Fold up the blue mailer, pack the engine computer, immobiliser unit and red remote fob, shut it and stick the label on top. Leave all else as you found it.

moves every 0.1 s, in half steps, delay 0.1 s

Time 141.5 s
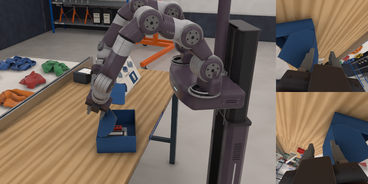C524 R449659603485584447588536532050e502556634 L454656543474582550408463514046e510553523

L503498502
hold
R501500503500500500460 L501500498500500500460
R498500520500500500460 L500500481500500500460
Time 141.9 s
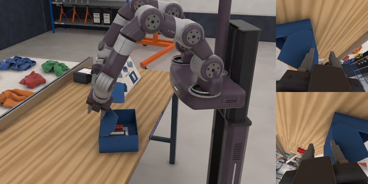C524 R449659604485584447588536532050e502556634 L454656543473583550408462514045e510553524

R493498542500500500518 L497500458500500500537
R486498557 L497502447
R481500559499500497500 L497506447499498497500
R478502559499502495500 L496508449499498495500
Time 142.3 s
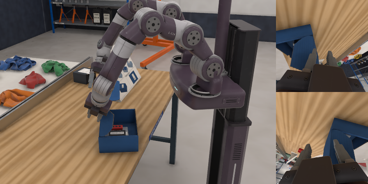C524 R446659613485583447588536532068e501557638 L454656534474583550408463513047e510554519

R477500556 L495508450499498495500
R485500540499500497500 L499506467498498496500
L502502485
R502498504
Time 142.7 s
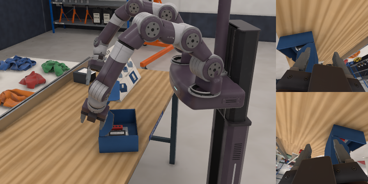C524 R442659623487583446589533531068e498561644 L453658526476584549407466513068e509557514

L502498501500500500500
L502498501
hold
B493503497
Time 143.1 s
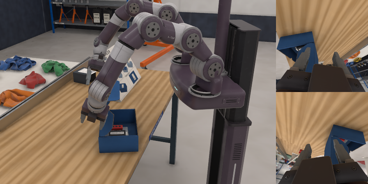C524 R442659623487583446589533531068e498561645 L453658526476584549407466513068e509557514

B480509492
B468515487
B463517485
B467515486
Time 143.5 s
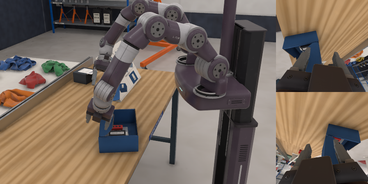C524 R453659623486583447590533529068e507560644 L460658526478584549407466515068e515557513

B480509492
hold
hold
R491506504
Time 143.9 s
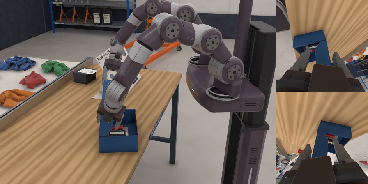C524 R462659623484584447590534527068e518561642 L468658525478584550408466517068e523558511

hold
hold
hold
hold
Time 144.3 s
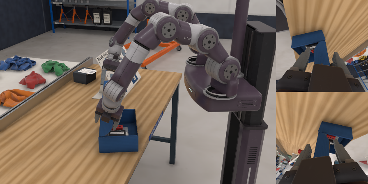C524 R461659623485583447590534527068e518560642 L467658525478584550407466517068e523557511

hold
hold
hold
R488490486501500494512 L487492513501500494512
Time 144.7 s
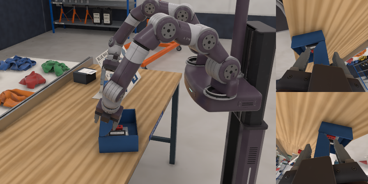C524 R461659623485583447590533527068e517561642 L466658526479584550407466517068e522558511

R470486472502500489500 L471488525503500488500
R474492473 L476492525
R492498479 L489496522
R508498479500500500500 L504496524500500500500
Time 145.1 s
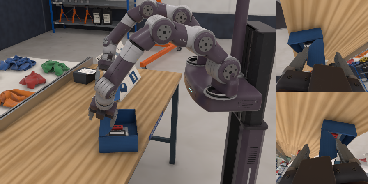C524 R456658618489585448592528527080e514562640 L462657530484585551406472517080e520559514

R515496476 L512496526
R513498471 L512498531
R511500467 L507500535
R508500463 L503500537
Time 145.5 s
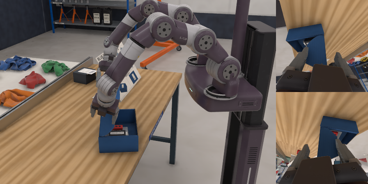C524 R458658613489585448592528527080e515561637 L464656536484585550406472517080e520558517

R506498459 L502500539
R506498459 L501500540
R507498462 L501498538
R505498477 L502498524
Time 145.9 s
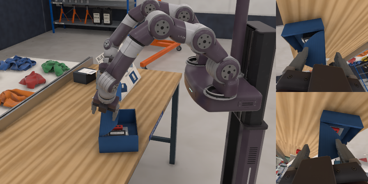C524 R459658604489585448592528527080e516560632 L463657544484585550406472517080e520557521

hold
hold
L502498501
R505498499500500500494 L504498500500500500494
R519498500 L516498500
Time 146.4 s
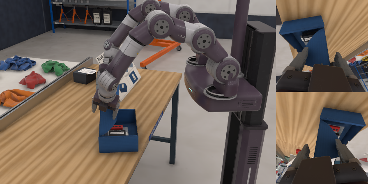C524 R459658603489585448592528527080e516560631 L463657546484585551406472517080e519557523

R532500501499500502492 L528498500502500501492
R537504501 L535502500501500503500
R536508503500500504492 L537508501500500504492
R530512504500500507500 L531512500499500509500
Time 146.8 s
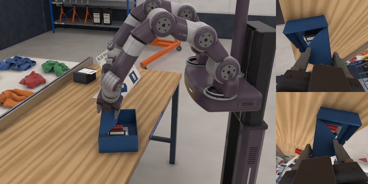C524 R464658603489585448592529527066e518558631 L468657546483585551406471517066e521555523

R526518504500500512494 L526518499500500512494
R523524505499500518500 L524524498500500516500
R522528506498500522500 L523528497499500521497
R519532507499500525500 L521532496499500525500
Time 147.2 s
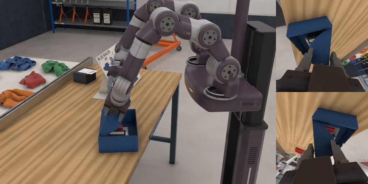C524 R469662604481583447589538527053e522558631 L473661546476583551409463517053e524555522

R516536508499500525500 L518538497498500527500
R515540507499500521500 L516540496498500520500
R516540505499500513497 L518540497499498513500
R516536505 L516538496
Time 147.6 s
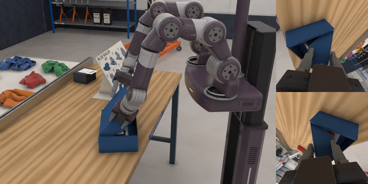C524 R473670605468578446581552527052e526564633 L477668545462578550416448518050e526560521

R516532508 L516532493499500502500
R510516522 L512514479
R507496539 L506494464
R513482548 L493468454
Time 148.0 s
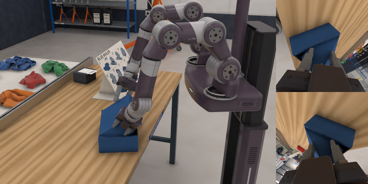C524 R475676608466577446579555527050e526569635 L480675542460577550418446518050e526566519

R526478546502500501460 L482450456498500499460
R552482529503498502460 L471452478497498493460
R578488510505498503460 L464460502494498487460
R595486490506496506500 L460464516492498483500
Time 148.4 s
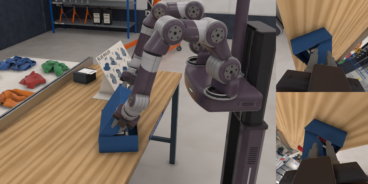C524 R481673616465577446579555527010e530565640 L476667534461578549417447518011e528560515

R598484473504494505500 L461466518490498485500
R591482450504494505500e550468467 L464470525492498486500e491488518
R578482430505496503500 L466474533493496484500
R554488411503496502500e513474444 L467474539492496483500e491496523
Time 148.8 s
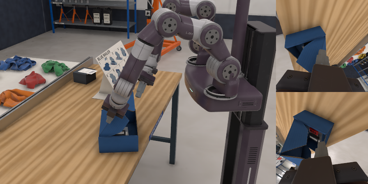C524 R500669611463577448576557532000e543559636 L468660538470585543411458520000e525555521

R532492409502496501500 L469476544492498483500
R516496439 L477486565487496478500
L493500589486496473500
L514506597487496478500
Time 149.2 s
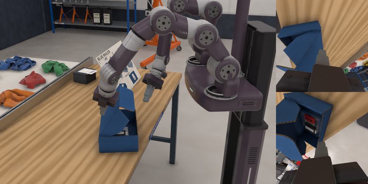C524 R508668595463578450575557535000e547555625 L461656549482591537406473520000e521555530

L529508588492496486500
L524504552
L511500516
hold
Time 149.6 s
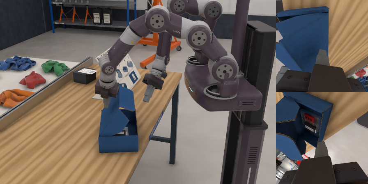C524 R508668595463578449574557534000e547555625 L465658566491595530403485519000e520556541

Re480496498 Le490498501
hold
L502500501
hold
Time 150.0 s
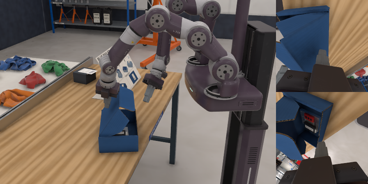C524 R508668594463578449575557534000e544555625 L465658566491595531403485519000e519556541

hold
hold
L501498498
hold
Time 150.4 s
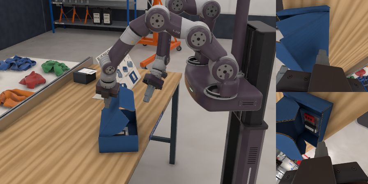C524 R508668595463578449574557534000e545555625 L465658566491595531403485519000e519555541

L501498498
hold
hold
R506500466e497504477 L513498501500502500500
R507502441500502500500e492502455 L527500502e504498500
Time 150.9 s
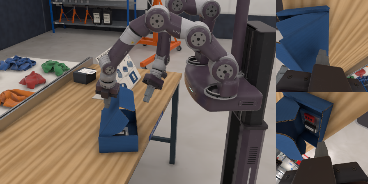C524 R508668595463578449574557534000e544555625 L465658566491595531403485519000e519556541

R502506454e487506464 L538512502500502500500
R490508482e483510485 L546526502
R476512497 L543536503
R467514501e486510501 L534534502e490504505
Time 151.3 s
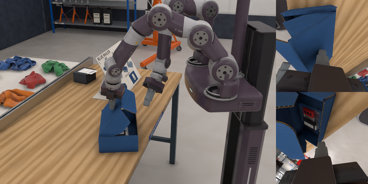C524 R507669586463578450575557534000e542556619 L471661566491595531403485520000e522554541

R461518499e471522498 L521522501
R459520498e464526497 L512512500
R457516497e469522497
R462510498e475518499 L510508499
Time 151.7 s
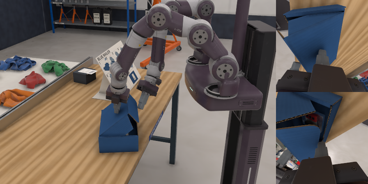C524 R500674586464578449575557534000e536561619 L475665567491595531403484520000e521555542

R478512498500502504500 L512512500
R494516499 L514518499
R503516499 L517526499
R503514499 L519532500
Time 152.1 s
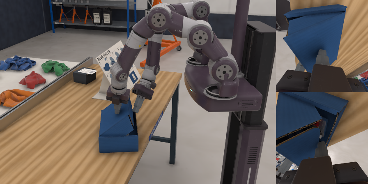C524 R495678586463578450575557533000e532565618 L476666567491595531403484520000e521555542

R503508499 L519540500
R507498500 L519546500
R531490507 L510532499
R550478514 L505522499
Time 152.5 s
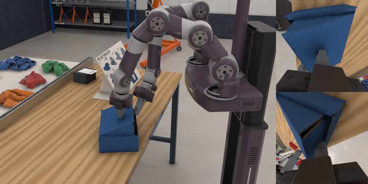C524 R496681586463578450575557533000e531568618 L479673567492595531403485520000e519559543

R553466539 L505524499
R543454561 L505530499
R528444569 L504534500
R517442564 L503532499
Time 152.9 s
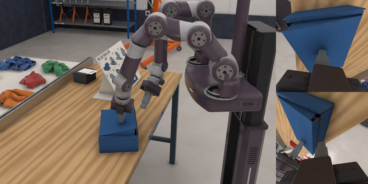C524 R505674593462577450574558533000e538560624 L480678567492595531403485520000e517563543

R509464538e507464530 L501518498e496514502
R504488512 L501506498
R502500501
hold
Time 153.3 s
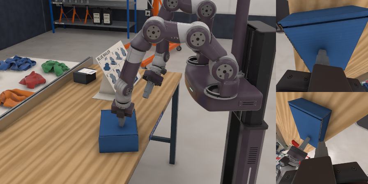C524 R507666602462577449574558533000e540552631 L480683567492595531403485520000e516567543

R503498499
hold
L501502498
L501506498
L501506498
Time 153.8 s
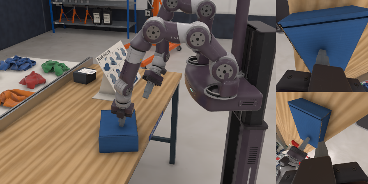C524 R507666602462578450575558533000e540552631 L480683567492595531403485520000e516567543

L501504498
L501506498
hold
L501508498
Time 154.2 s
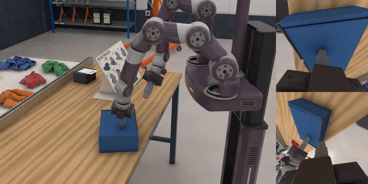C524 R507666602462578450575558533000e540552631 L480683567492595531403485520000e516567543

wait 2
R493492503504482500530 L501500498
R487486511511464502500 L501492498
R480482518517454506500 L502482497
R477480523523452509500 L504474498
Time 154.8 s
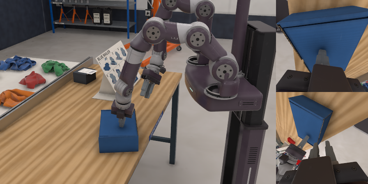C524 R506665603468579448569557544030e539551632 L480683567492595531403485520000e516567543

R471474532529452510500 L505470496
R466472538534452514500 L505470496500502500500
R459470541538452518500 L506470487497514501500
R453468542541454520500 L509472477496528502500
